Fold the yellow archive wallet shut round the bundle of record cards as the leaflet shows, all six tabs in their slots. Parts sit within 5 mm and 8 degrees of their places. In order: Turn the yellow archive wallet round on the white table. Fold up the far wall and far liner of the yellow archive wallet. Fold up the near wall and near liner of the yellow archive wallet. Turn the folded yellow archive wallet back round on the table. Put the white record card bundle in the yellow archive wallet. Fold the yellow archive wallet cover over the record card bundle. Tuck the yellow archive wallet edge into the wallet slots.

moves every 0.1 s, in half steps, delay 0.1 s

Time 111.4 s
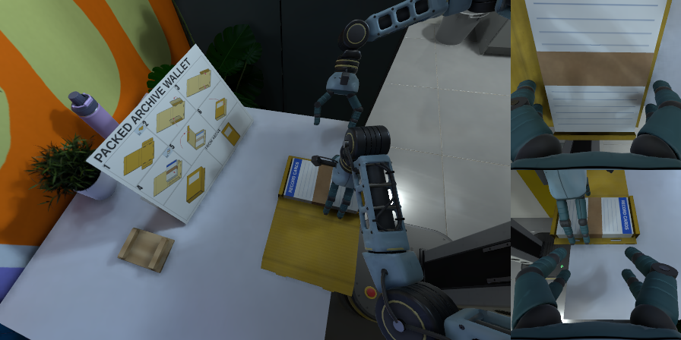C560 R538639361479571432404500529079t519452631i519548631m481548631r481452631e624581403 L537659320492600503529500596112t519581622i519417620m481416620r481581621e548617243

L502436498e484480513
L500432476508500497500t500489507i500511507m500510506r500489507
L498448436521502491500t500488508i500513508m500513508r500487508
L495466398532502487500t500488507i500513507r500487507
L493476376540502484500t500488503i500513504m500511505r500488504
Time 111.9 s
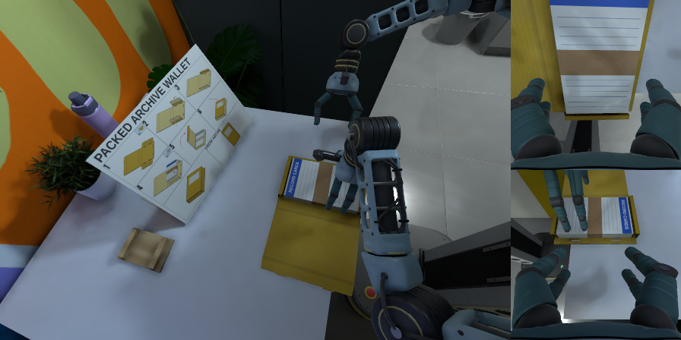C560 R538639362479570432404500529079t519452631i519548631m481548631r481452631e624581403 L536647315494599510529492595112t519570629i519429628m481428628r481571628e545618233

L494480369542502484500t500487501i500512502m500511502r500489502
L494480369542502482500t500487500i500513501m500511501r500486501e546508321
L495482371542502482500t500488500i500512500m500512500r500488500e558490319
L494482369542502482500t500488500i500511500m500512500r500489500
L494484369542502484500t500488500i500510500m500512500r500489500
